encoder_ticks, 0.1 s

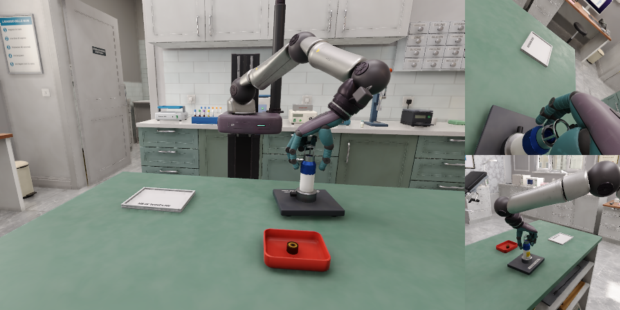R joints -43 66 -32 49 -1 91 124, 606 211 954, 0 0 -100, -18 -98 0, 46, tips 15 16 124, 24 77 126, 6 77 125, -10 41 62, -22 40 57. Torso joints 719. Camera 1222 88 1131, -96 -11 -25, -11 99 1
1557,2804,1683,2600,2036,3084,3457,46,15,16,124,24,77,126,6,77,125,-10,41,62,-22,40,57,719

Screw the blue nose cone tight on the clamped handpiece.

1557,2785,1679,2596,2030,3104,3447,46,15,16,124,24,77,126,7,78,125,-10,41,64,-22,40,58,719
